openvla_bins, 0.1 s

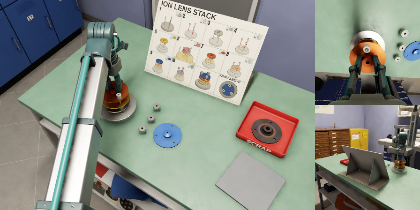R -155 -64 982, 3 62 79, 90 33 -29, 29. Camera 845, -3 -62 -78

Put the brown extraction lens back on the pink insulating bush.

128 129 129 128 128 128 0
